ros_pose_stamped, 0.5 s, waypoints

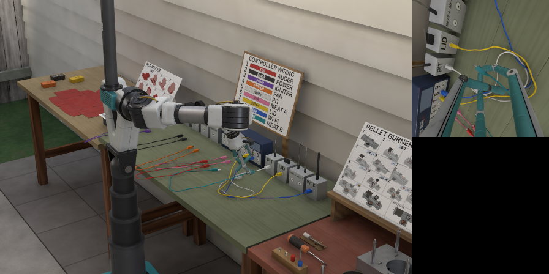R 508 -243 87, 42 -6 -91, -90 14 -42, 38, tips 0 54 154, 10 6 201, -10 6 201. Base. Camera -909 -2318 1330, 46 80 -40, 87 -50 0
pose: {position: {x: 0.5077, y: -0.2434, z: 0.0868}, orientation: {x: -0.635, y: 0.742, z: -0.163, w: 0.141}}
gripper: {position: 0.0383}
thumb: {thumb_x: 0.0000, thumb_y: 0.0536, thumb_z: 0.1545}
index: {index_x: 0.0100, index_y: 0.0057, index_z: 0.2011}
middle: {middle_x: -0.0100, middle_y: 0.0057, middle_z: 0.2012}
base: {forward: 0.0000, left: 0.0000, turn_left: 0.000}

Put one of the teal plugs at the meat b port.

pose: {position: {x: 0.6006, y: -0.3889, z: 0.0634}, orientation: {x: -0.707, y: 0.672, z: -0.151, w: 0.158}}
gripper: {position: 0.0226}
thumb: {thumb_x: 0.0000, thumb_y: 0.0532, thumb_z: 0.1546}
index: {index_x: -0.0055, index_y: 0.0036, index_z: 0.1961}
middle: {middle_x: 0.0064, middle_y: 0.0047, middle_z: 0.1959}
